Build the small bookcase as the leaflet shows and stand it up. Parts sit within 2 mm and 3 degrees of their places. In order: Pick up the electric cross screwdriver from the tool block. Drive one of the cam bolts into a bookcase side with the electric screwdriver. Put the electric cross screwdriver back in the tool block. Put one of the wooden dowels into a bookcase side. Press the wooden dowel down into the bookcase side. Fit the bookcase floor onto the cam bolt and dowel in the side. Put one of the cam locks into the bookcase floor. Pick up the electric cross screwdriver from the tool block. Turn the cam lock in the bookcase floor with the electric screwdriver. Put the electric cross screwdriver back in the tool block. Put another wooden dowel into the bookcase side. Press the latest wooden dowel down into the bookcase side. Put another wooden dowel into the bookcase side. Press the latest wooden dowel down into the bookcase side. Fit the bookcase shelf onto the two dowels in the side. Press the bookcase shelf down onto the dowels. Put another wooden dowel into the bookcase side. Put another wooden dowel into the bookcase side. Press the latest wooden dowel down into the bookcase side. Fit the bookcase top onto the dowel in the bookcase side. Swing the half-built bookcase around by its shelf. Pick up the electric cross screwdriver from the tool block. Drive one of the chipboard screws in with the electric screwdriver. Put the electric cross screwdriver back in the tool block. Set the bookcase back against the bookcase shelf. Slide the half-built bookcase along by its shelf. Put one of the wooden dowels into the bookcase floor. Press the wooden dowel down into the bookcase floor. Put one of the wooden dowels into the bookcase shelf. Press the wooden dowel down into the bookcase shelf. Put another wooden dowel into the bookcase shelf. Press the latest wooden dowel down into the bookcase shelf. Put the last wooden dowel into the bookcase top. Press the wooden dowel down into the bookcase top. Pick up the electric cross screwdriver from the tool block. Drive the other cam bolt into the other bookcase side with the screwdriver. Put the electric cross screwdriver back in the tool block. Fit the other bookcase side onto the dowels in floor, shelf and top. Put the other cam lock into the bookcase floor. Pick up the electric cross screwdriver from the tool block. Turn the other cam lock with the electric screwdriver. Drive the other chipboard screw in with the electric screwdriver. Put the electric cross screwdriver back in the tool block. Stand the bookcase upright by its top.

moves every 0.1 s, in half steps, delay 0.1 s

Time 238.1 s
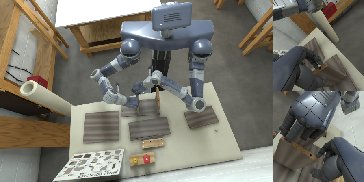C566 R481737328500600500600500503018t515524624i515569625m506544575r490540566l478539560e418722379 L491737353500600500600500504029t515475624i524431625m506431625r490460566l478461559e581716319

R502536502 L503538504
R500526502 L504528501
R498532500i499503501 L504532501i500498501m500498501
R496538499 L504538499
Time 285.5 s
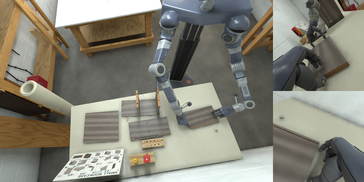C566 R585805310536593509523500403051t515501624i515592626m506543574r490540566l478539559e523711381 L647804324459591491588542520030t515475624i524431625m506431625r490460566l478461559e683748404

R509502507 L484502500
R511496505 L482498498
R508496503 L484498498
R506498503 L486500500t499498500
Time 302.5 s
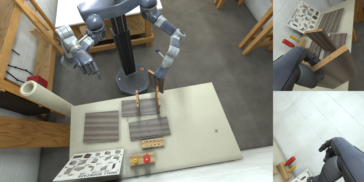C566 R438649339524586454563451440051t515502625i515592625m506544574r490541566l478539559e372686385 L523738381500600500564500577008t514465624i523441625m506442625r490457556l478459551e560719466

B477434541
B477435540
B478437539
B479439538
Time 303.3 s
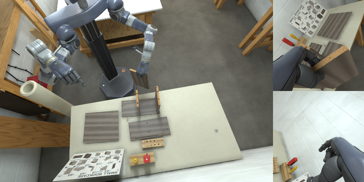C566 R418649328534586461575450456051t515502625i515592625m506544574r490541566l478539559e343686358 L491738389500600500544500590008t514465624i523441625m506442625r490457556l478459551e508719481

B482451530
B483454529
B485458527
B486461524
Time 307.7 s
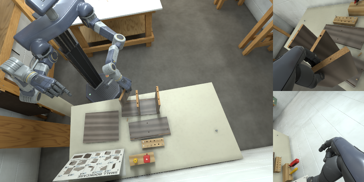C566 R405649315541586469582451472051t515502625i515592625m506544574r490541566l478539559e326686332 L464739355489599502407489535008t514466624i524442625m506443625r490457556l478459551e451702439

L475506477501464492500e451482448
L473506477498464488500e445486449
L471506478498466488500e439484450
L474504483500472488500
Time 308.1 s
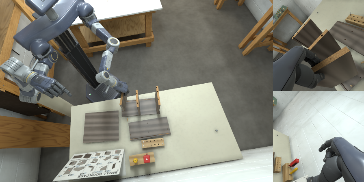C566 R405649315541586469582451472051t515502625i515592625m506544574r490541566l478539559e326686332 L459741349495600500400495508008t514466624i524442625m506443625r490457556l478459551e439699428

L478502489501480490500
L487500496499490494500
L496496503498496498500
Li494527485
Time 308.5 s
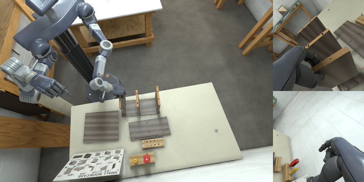C566 R404649315541586469582450472051t515502625i515592625m506544574r490541566l478539559e326686332 L455742346501600500400501496008t514466624i524442625m506443625r490457556l478459551e432698424

hold
hold
hold
L478500503496500499500
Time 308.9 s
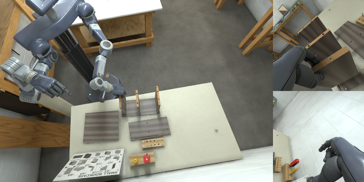C566 R405649315541586469582451472051t515502625i515592625m506544574r490541566l478539559e326686332 L456742346501600500400501495008t514466624i524442625m506443625r490457556l478459551e433698424

L462502501490500499500
L462504503490500499500
L472504504492500501500
L482504504496500501500
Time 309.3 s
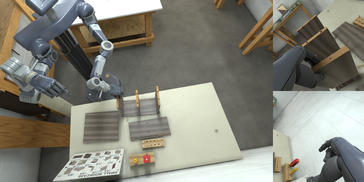C566 R404649315541586469582450472051t515502625i515592625m506544574r490541566l478539559e326686332 L449743346502600494400501495008t514466624i524442625m506443625r490457556l478459551e433701425

hold
hold
hold
hold
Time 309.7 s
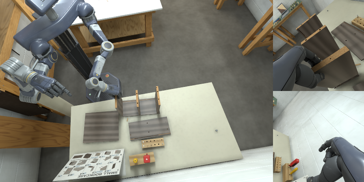C566 R405649315541586469582451472051t515502625i515592625m506544574r490541566l478539559e326686332 L448744346501600493400501495008t514466624i524442625m506443625r490457556l478459551e433702425

hold
hold
L501494506
hold
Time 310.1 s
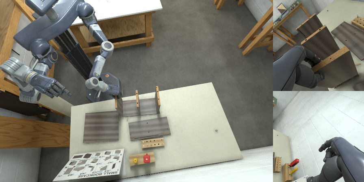C566 R405649315541586469582451472051t515502625i515592625m506544574r490541566l478539559e326686332 L448744346501600493400501495008t514466624i524442625m506443625r490457556l478459551e434702425

hold
hold
L500496502498502500500
L500496502498502502500
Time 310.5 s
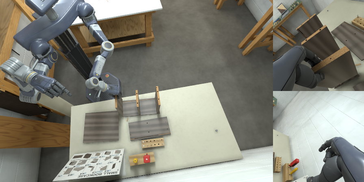C566 R405649315541586469582451472051t515502625i515592625m506544574r490541566l478539559e326686332 L448744346501600493400501496008t514466624i524442625m506443625r490457556l478459551e434702426

hold
hold
L501498504
L501500504
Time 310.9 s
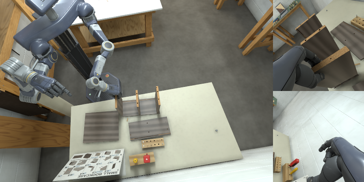C566 R405649315541586469582451472051t515502625i515592625m506544574r490541566l478539559e326686332 L448744346500600493400500496008t514466624i524442625m506443625r490457556l478459551e434702426

L499502504
L499502504
L499502504
L499502504
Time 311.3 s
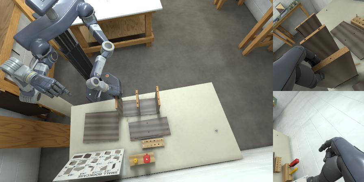C566 R405649315541586469582451472051t515502625i515592625m506544574r490541566l478539559e326686332 L448745346500600493400500496008t514466624i524442625m506443625r490457556l478459551e434702426

L499504504
L499508504
L501510504
L501510504
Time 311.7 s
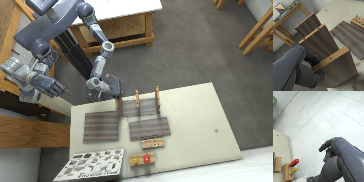C566 R404649315541586469582450472051t515502625i515592625m506544574r490541566l478539559e326686332 L448746345500600493400500496008t514466624i524442625m506443625r490457556l478459551e434703426

hold
hold
hold
L499520504
L499532506
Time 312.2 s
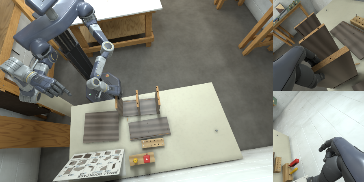C566 R404649315541586469582450472051t515502625i515592625m506544574r490541566l478539559e326686332 L448747345501600492400500496008t514466624i524442625m506443625r490457556l478459551e433704426

L499538506
L501544506t509450466i495526486m499526484
L501548504
L499550506
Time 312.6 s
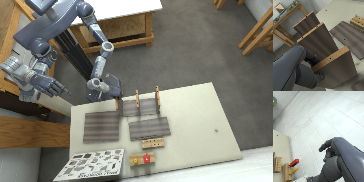C566 R404649316541586468582450472051t515502625i515592625m506544574r490541566l478539559e326686332 L448750345501600491400501496008t514466624i523443625m506444624r490457556l478459551e433705426

L499546506
hold
hold
L499544506
L499548506
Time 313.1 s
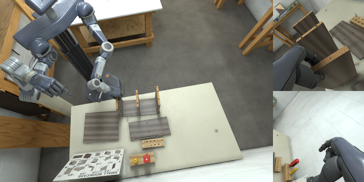C566 R404649316541586468582450472051t515502625i515592625m506544574r490541566l478539559e326686332 L448751345502600491400501496008t514466624i523443624m506444624r490457555l478459551e433705426

L499552506
L499554506
L499556506
L499558506
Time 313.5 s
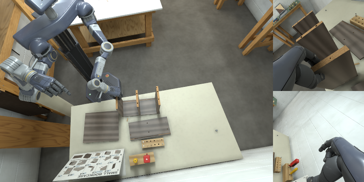C566 R404648316541585468582450472051t515502625i515592625m506544574r490541566l478539559e326686332 L448751345502600491400502496008t515467624i523444624m506444623r490457554l478459551e432706426

L499558504
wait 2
L499548504
L501538504500500502500
L501528504e507508505
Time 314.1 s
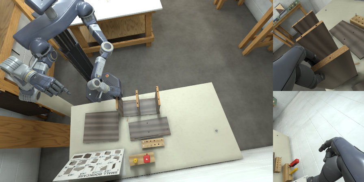C566 R404649316541586468582450472051t515502625i515592625m506544574r490541566l478539559e326686332 L448751346501600492400501497008t515467624i523444624m506445623r490457554l478459551e433706426

L499518504500498500500
L501510504
L501502504498500500500
L501500504
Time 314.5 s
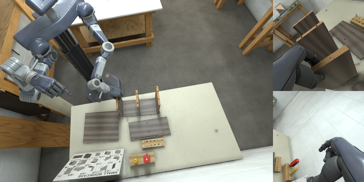C566 R405649315541586469582451472051t515502625i515592625m506544574r490541566l478539559e326686332 L448751345502600491400502496008t515467624i523444624m506444624r490457555l478459551e434705427

hold
hold
hold
L499500504500502500500
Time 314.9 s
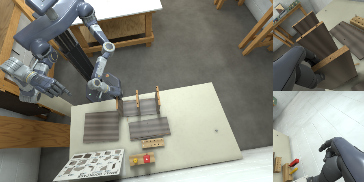C566 R404649315541586469582450472051t515502625i515592625m506544574r490541566l478539559e326685332 L448751345502600491400502496008t515467624i523444624m506444624r490457555l478459551e435706427

L499500504500504500500
L499500504500504500500
L499500504500504500500
hold
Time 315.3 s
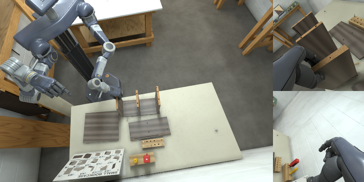C566 R405649315541586469582451472051t515502625i515592625m506544574r490541566l478539559e326685332 L448751346502600491400502499008t515467624i523443624m506445624r490457555l478459551e435706428

hold
hold
L498500502498502500500
hold
L499500504500502500500
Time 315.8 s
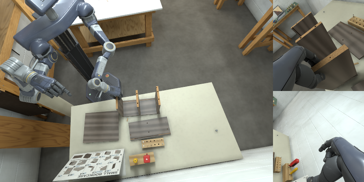C566 R405649315541586469582450472051t515502625i515592625m506544574r490541566l478539559e326686332 L448751346502600490400502500008t516467624i523443624m506445624r490457555l478459551e436706428

L498500502500502500500
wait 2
L501500504500502500500
hold
L498500502500502500500
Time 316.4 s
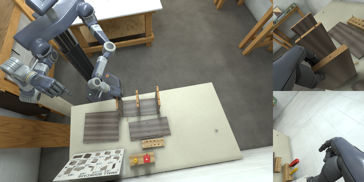C566 R405649315541586469582450472051t515502625i515592625m506544574r490541566l478539559e326686332 L448751346502600491400502502008t516467624i523443624m506445624r490457555l478459551e436706428

hold
L498500502498502500500
hold
hold
L498500502500502500500
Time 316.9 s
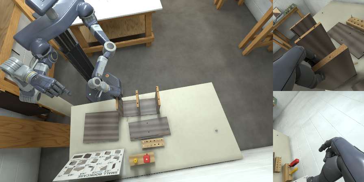C566 R405649315541586469582450472051t515502625i515592625m506544574r490541566l478539559e326686332 L448751346502600490400502503008t516467624i523443624m506445624r490457555l478459551e436706429

hold
L498500502500502500500
hold
L498500502500502500500
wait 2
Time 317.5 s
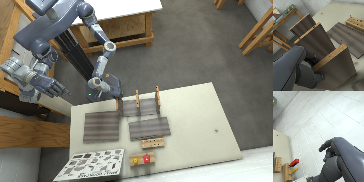C566 R405649315541586469582450472051t515502625i515592625m506544574r490541566l478539559e326686332 L448751346502600491400502505008t516467624i523443624m506445624r490457555l478459551e437707429

L498500502498496500500
L499500504498492500500t506449466i496525487m499523486
L500500502500492500500
L500500502500492500500
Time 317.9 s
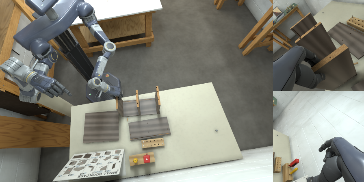C566 R405649315541586469582451472051t515502625i515592625m506544574r490541566l478539559e326686332 L448751345502600491400502500008t515467624i523443624m506445624r490457555l478459551e435706428

hold
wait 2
Rt500499500i501501500m500500501
Rt500496500i502504500m499501510
Rt500492499i505508500m498513533
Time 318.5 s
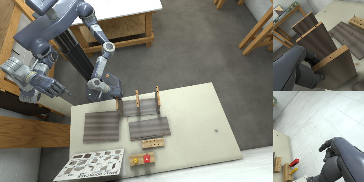C566 R405649315541586469582450472052t515501625i515593625m506544575r490541566l478539559e326686332 L448751345502600490400502498008t515467624i523443624m506445624r490457555l478459551e435706427

Rt500492500i506508500m499541547
Rt500492499i506509499m501554539
Rt500493499i504505499m502544517
Ri502503499
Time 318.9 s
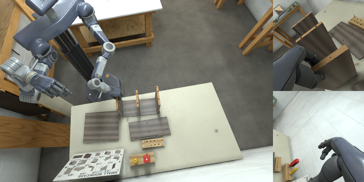C566 R404649315541586469582450472090t515491624i522604625m505588626r490541566l478539559e326686332 L448751345502600491400502498008t515467624i523443624m506445624r490457555l478459551e435706427

Rm500513499
hold
hold
hold
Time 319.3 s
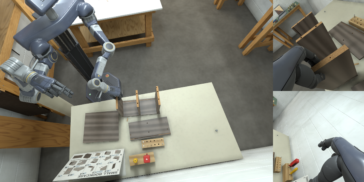C566 R405649315541586469582450472096t515488623i523605624m506606625r490541566l478539559e326686332 L448751345502600491400502498008t515467624i523443624m506445624r490457555l478459551e435706427

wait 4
L501500506500498500500t504456476i497520491m499520489
L501502506502498500500t501481494i499508497m500508496
Lt500501500i501499500m500499500
L501502506t500502500i504498500m500498500
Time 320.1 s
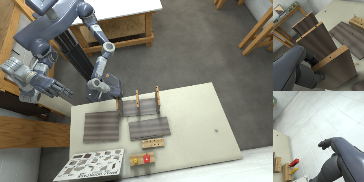C566 R404649315541586469582450472096t515488623i523605624m506606625r490541566l478539559e326686332 L448751345502600491400502498009t515468625i521443625m506444624r490457555l478459551e434706427

Lt500503499i501497500m499497500
Lt500503499i500496500m500497500
L501498504t499510499i500488500m500489500r500500503l501502502
L501494504m501488501r500501504l501502505
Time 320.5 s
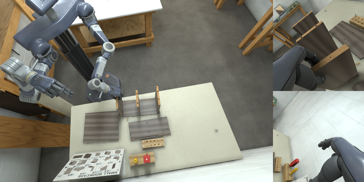C566 R405649315541586469582450472096t515488623i523605624m506606625r490541566l478539559e326686332 L448751346502600492400502498018t516472624i523439625m506440624r490457555l478459551e434706427

L501484504t500505501i501493501r500502507l500501504
L499472504i501497501r500501503l500499504
L499456504r500503504l500500504
L499444510500502500500t500499500r500502503l501501504
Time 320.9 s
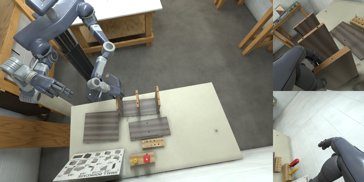C566 R405649315541586469582451472096t515488623i523605624m506606625r490541566l478539559e326686332 L448747346502600492400502498035t515479625i524429626m506429625r490459561l478460556e435704427

L499448538499512496500r500501503e544490526
L497460567499522490500r500500502
L498470587500526488500
L497472597500530488500r500499501
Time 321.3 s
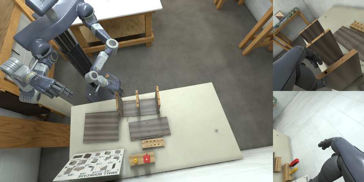C566 R404649315541586469582450472096t515488623i523605624m506606625r490541566l478539559e326686332 L448737355506599490401507509034t515478625i524429626m506429625r490461565l479461559e448705437

L493474600500532488500r500499501e563514578
L493476598500532486500e557506579
L493476598502532486500e549506580
L495476600502532488500e544504585
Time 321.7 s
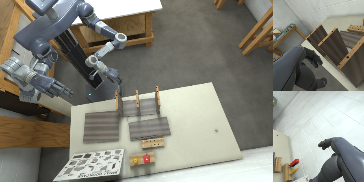C566 R405649315541586469582450472096t515488623i523605624m506606625r490541566l478539559e326686332 L448731376514598488407518532034t515478625i524429626m506429625r490460566l479461560e460707454

L495474600502532488500e540500589
L495476598500530486500e535498592
L495480585500526488500e526498585
L497484567501522492500e516498573
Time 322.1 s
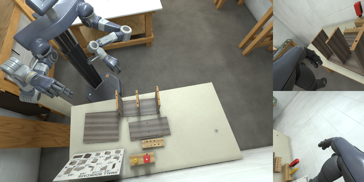C566 R405649315541586469582450472096t515488623i523605624m506606625r490541566l478539559e326686332 L447726396521596483419527552034t515478625i524429626m506429625r490460566l479461560e468707473

L497490541501514496500
L498496516
hold
hold
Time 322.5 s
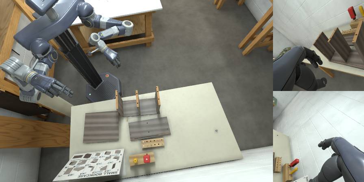C566 R405649315541586469582450472096t515488623i523605624m506606625r490541566l478539559e326686332 L447724403523596482424529558034t515478625i524429626m506429625r490460566l479461560e469707479

hold
hold
hold
B501501499
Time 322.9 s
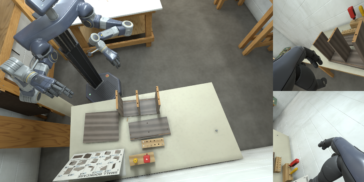C566 R405649315541586469582451472096t515488623i523605624m506606625r490541566l478539559e326686332 L447724403523596483424528558034t515478625i524429626m506429625r490460566l479461560e469707479

B504506496
B510513490
B515520485
L509502507500500500500 B521526480
